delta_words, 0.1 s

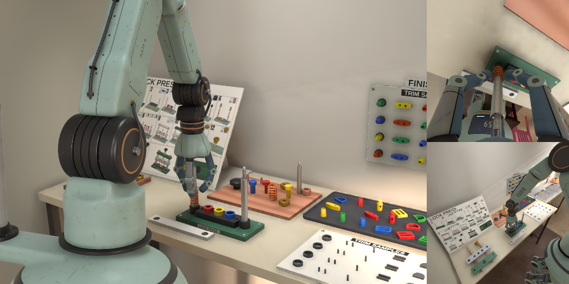R -66 529 1305, -2 100 -2, 77 0 -64, 29, tips 0 -23 147, 19 11 147, -19 11 147. Base. Camera 610, -1 30 95, 100 3 0

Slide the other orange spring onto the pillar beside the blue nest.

R up 7 open 1t500500500i501501500m500500500
